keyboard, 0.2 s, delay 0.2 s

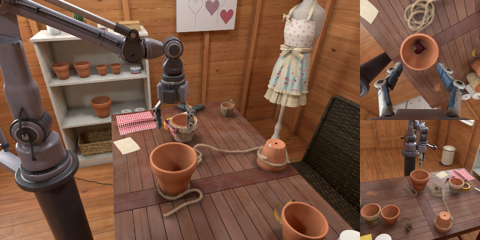R -19 388 606, 0 100 0, 96 0 -27, 84. Camera 638, 0 51 86, 100 0 0

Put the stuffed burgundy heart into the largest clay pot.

> z22
